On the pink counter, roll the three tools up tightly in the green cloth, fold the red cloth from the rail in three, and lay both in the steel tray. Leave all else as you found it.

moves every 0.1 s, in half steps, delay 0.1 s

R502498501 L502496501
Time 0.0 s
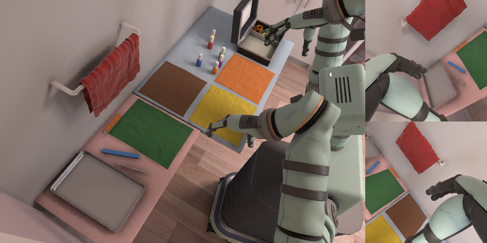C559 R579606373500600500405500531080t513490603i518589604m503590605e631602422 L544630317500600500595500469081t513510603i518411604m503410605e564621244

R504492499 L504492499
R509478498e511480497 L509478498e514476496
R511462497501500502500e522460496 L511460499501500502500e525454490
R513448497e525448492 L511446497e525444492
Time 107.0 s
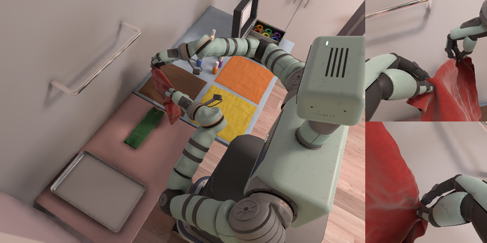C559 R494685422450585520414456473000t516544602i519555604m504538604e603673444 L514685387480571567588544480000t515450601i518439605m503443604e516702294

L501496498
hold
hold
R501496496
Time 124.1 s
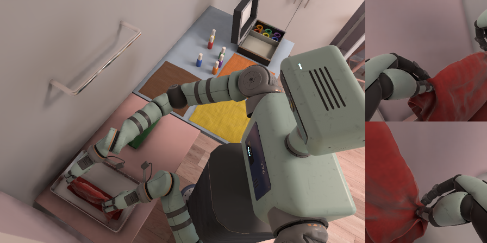C559 R430716317448585492441458432000t516545602i519555604m504538604e517689389 L464717297437577510562542566000t514449601i518439605m503443604e543709245

hold
hold
hold
hold
R502498501
hold
R502496501
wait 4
R501488502 L502488501502502501500
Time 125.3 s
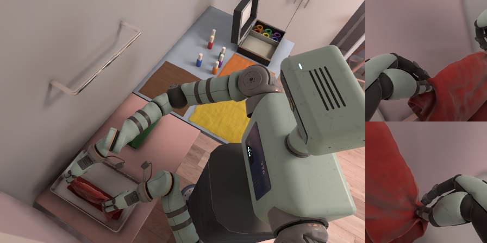C559 R430716317448585492441458432000t516545602i519555604m504538604e517689389 L464717297437577510562542566000t514449601i518439605m503443604e543710246

R503478505502500499500 L504476501504504501500
R504462507 L507462504504506501500e491494493
R506450508502500499500 L510450507506508502500e489492495
R505442512502500499500 L510442509506508502500e488492497
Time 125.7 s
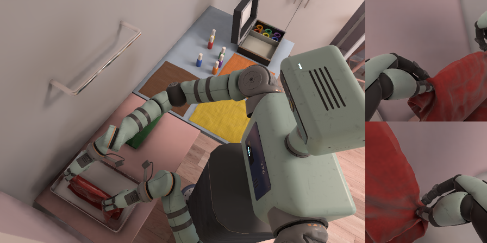C559 R430712318449586493440459431000t516545602i519555604m504538604e516687391 L465712298437577513563541565000t514449601i518439605m503443604e543709245

R506438514503500497500 L510440509505510504500
R508438517 L513440512507514504500
R507440519 L515440513507516504500
R509444521 L517444515505516505500e485490494
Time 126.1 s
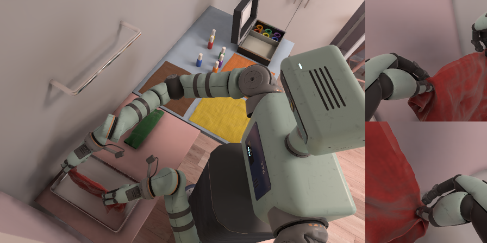C559 R431700321450586495440461430000t516545602i519555604m504538604e514682395 L467700301437575522568539562000t515449601i518439605m503443604e541708244

R512448524 L517450519505514505500e484488498
R515458529 L520460526505510504500e488494513
R517470536 L522468531
R520480539e512486539 L524476534499502502500
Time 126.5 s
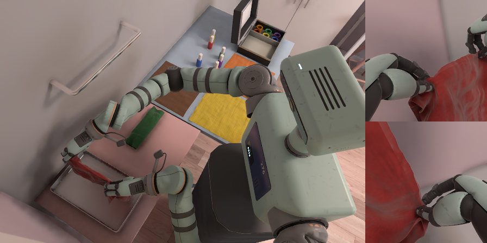C559 R433689326450586495440461430000t517545601i519555604m504535603e513677401 L470690306438572531573539556000t515449601i518438605m503443604e538706245

R522484539 L525482536
R519488536 L524488534
R518492532 L522492531
R517496528 L519496528
